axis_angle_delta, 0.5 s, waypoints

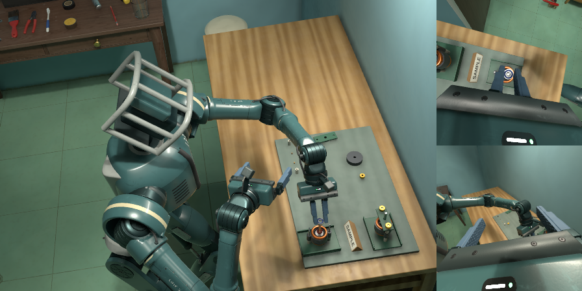R 385 -50 432, 22 94 -25, 96 -17 21, 110. L 527 11 147, 19 -50 -85, -93 -35 0, 20. Base. Camera 596 -992 1635, -22 63 -75, 97 23 -10

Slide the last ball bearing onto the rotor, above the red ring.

left position: 0.0 0.0 -0.7; gripper: 0.9
base: 0.0 0.0 0.0
